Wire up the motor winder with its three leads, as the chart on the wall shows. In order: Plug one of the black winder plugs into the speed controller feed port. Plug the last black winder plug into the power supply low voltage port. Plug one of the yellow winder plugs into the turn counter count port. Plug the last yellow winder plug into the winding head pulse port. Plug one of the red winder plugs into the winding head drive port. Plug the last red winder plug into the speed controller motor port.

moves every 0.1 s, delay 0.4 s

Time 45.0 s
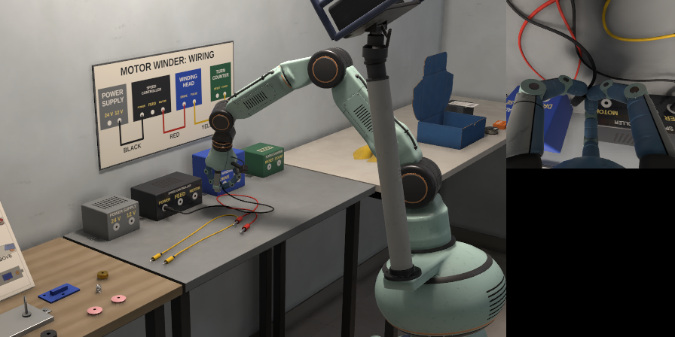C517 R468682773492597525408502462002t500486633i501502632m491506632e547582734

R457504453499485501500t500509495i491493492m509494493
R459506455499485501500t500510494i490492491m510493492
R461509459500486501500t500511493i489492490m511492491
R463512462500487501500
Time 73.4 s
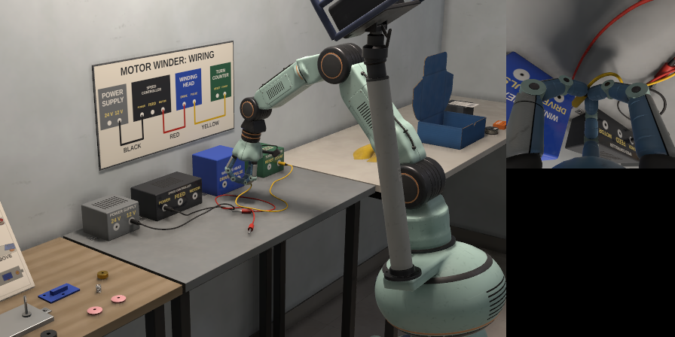C517 R492686804484598508456500410003t500487632i502503631m491506631e558582750

R503503505
R501501501
hold
hold
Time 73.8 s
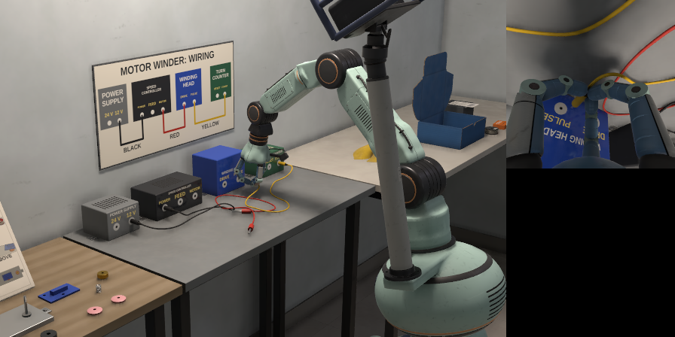C517 R497692815487599510442501419003t500487632i502503631m491507632e557586755

R496500503
R492500506500500501500
R492500506
R494500505
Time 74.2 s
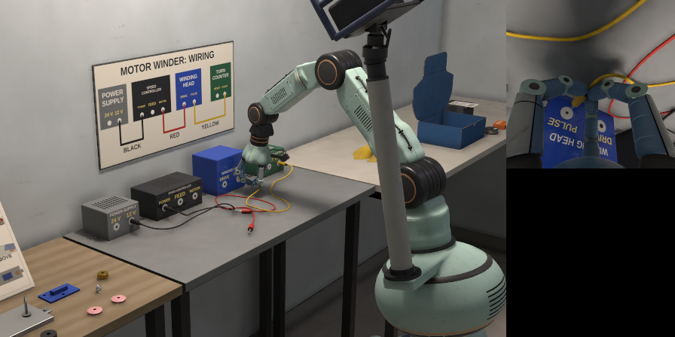C517 R497692816487599511441501419003t500487632i502503631m491507632e557586755

R495500504501499501500
R496500503502500502500
R497500502504500505500
R497499502506500508500m508494494
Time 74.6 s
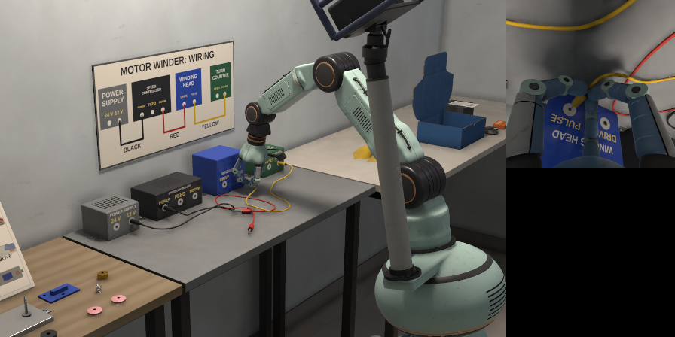C517 R494692818486598511441500419003t500487632i502503631m491507632e555589757

R497499502508500510500t500508495i491493492m509493493
R496499503510500512500t500509494i490492491m510493492
R496498503510500512500t500510494m511492491
R496497503510500512500
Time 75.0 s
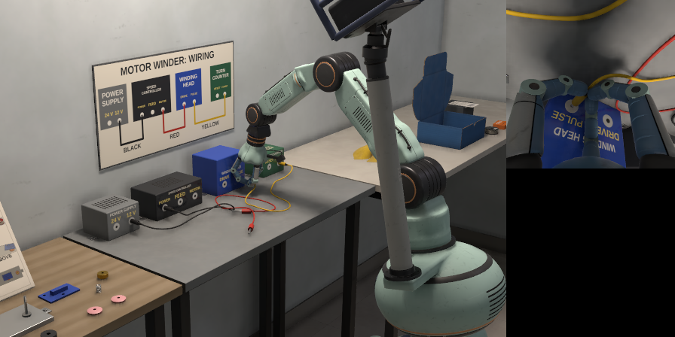C517 R493692819479596516441501419003t500487632i502503631m491507632e557587755

R494497503508499510500i490492490
R494497505506500507500
R492497507504500504500
R491498507
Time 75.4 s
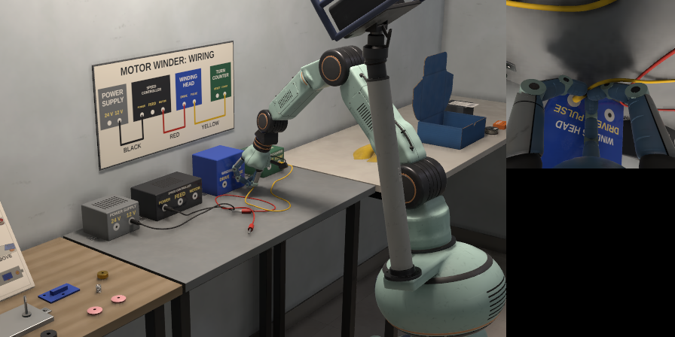C517 R492692820463588529441502420002t500486633i502503631m491506632e560582752

R492498506t500511493
hold
hold
R496498503i490493491m510493492
